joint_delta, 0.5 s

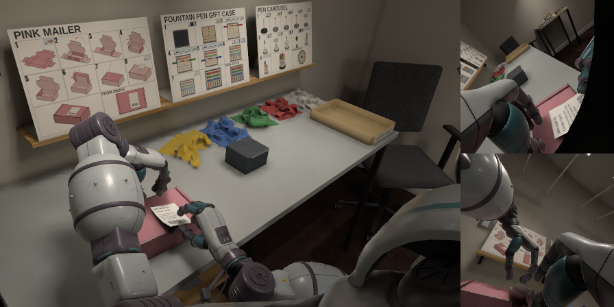R joints 30 12 -51 112 -81 -64 91, 645 48 109, 90 -3 -43, 41 -27 87, 9, tips 22 35 154, 24 76 155, 9 54 93. L joints 69 15 -25 78 70 -96 -63, 782 52 116, 3 -7 -100, 9 99 -7, 24, tips 17 -36 153, 30 -81 155, 6 -81 154. Torso joints 476. Base. Camera 108 525 763, 55 -65 -52, -72 -69 10

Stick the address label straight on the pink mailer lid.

R494499495493489498511497t500500500i501492500m500500499 L496539573461556549356501t504501500i500500500m500501499 B500500500
